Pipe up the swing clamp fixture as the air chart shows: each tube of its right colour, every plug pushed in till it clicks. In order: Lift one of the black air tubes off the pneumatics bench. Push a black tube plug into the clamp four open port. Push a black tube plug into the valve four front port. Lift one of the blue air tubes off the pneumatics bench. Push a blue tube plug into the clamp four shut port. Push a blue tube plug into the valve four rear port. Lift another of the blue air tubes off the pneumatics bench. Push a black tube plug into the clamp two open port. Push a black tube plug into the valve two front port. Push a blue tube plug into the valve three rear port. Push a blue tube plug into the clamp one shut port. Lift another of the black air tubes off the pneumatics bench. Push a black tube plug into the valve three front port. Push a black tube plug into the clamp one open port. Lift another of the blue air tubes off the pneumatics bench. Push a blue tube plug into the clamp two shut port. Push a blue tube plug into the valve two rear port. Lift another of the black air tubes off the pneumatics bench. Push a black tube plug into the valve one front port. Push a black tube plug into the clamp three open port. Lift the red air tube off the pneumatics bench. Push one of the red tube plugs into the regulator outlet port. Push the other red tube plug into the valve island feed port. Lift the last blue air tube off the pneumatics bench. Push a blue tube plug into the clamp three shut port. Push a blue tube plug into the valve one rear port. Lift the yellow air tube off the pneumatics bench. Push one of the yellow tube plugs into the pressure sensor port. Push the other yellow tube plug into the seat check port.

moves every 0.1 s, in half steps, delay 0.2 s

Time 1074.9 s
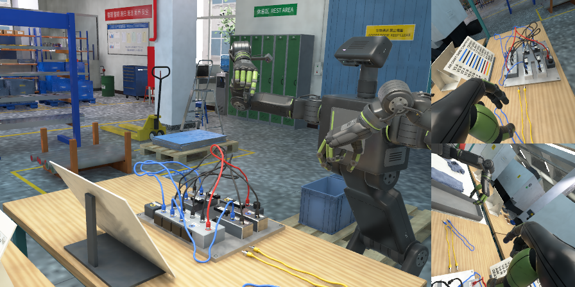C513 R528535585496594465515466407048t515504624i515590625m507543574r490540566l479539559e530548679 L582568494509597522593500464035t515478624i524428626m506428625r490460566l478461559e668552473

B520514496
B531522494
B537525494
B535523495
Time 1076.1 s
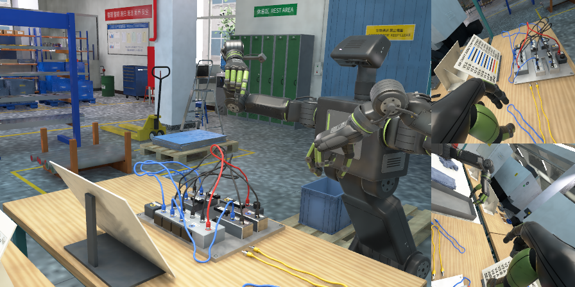C513 R519534569495593464513465407048t515504624i515590625m507543574r490540566l479539559e522548661 L570567477509597522592500462035t515478624i524428626m506428625r490460566l478461559e656552453

hold
hold
hold
R512504479502502501500t500501499i500498497 L525496503
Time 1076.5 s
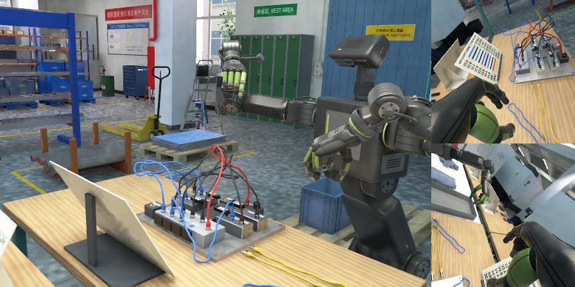C513 R518535567496594465513466407048t515504624i515590625m507543574r490540566l479539559e522548661 L570568475509597522592500462035t515478624i524428626m506428625r490460566l478461559e656552452

R520512448504504500500t501507493i501489483 L546498498
R533518425507504498500t501511484i501489483 L562496496
R540520415507506498500t500509484i501491487 L570494497500498500500
R543520412506508500500t500509489i501491496 L573494500
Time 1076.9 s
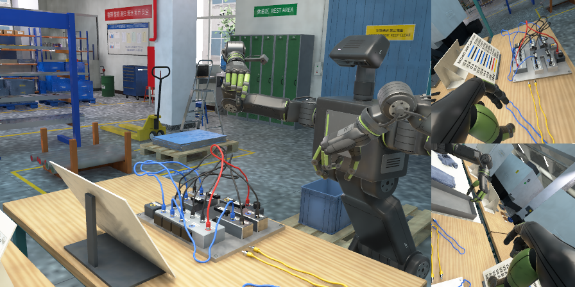C513 R522537558496595468510469406034t516512617i516578611m507543574r490540566l479539559e519547654 L578568475509597522592500462035t515478624i524428626m506428625r490460566l478461559e663552454

R543520412506508500500t501510496i501489500e487474424 L572494502
R540522413507506498500t502511499i501495500 L571494504502500501500
R538524414507506498500i500496500 L570492501
R536528413505508498500t499498499i500498499r500500499 L568494501501498498500
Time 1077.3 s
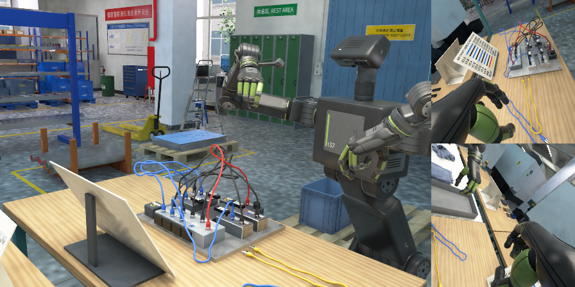C513 R532543535495597475504475403016t517525607i517568608m507543574r490540566l479539559e516541636 L595567475508597522593501463035t515478624i524428626m506428625r490460566l478461559e678553459

R535536415504508500500t499497500i500498500r500500499 L564494501
R533544421506506500500t500501500r499500500 L555494502
R532552424507506498500t501503500r500500501 L543494504500500500500
R527560429505508498500t501500500i500499500e512502430 L525496503
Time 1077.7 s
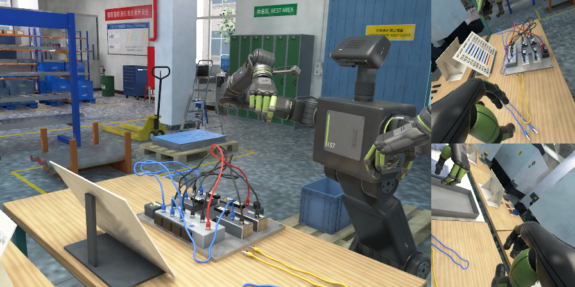C513 R538550519495598480500480402016t517524606i517566608m507543574r490540566l479539559e517539618 L607566474509597522593500464035t515478624i524428626m506428625r490460566l478461559e690554465

R524566432505508498500t500502499i500497499m500500499r500500499e513512432 L507498503
R519570439505506498500t500502500i500500501m499500500r500500499e515520435
R516578442507506498500i500498500
R516582448507508498500i500501500m500500501
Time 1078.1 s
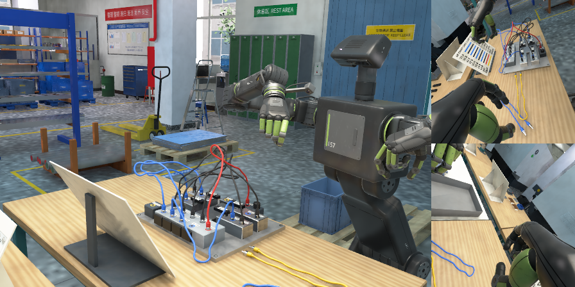C513 R544565503496599486494485401012t517527606i518565607m506543574r490540566l479539559e519542603 L610566474509597522593500464035t515478624i524428626m506428625r490460566l478461559e692554467

R517584451505508498500
R513586456505506498500
R511588459505506498500
R510590463505506498500e521540457
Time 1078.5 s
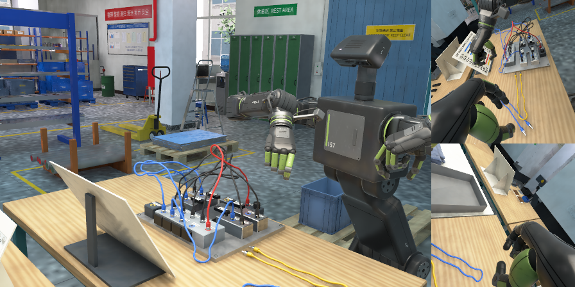C513 R547584492497600492489491401011t517528606i518566608m506543574r490540566l479539559e523550591 L610566474509597523593500464035t515478624i524428626m506428625r490460566l478461559e692554467

R509592467505506498500e524538460 Le501504498
R508592473505506498500
R508596479505506498500
R504596484505506498500
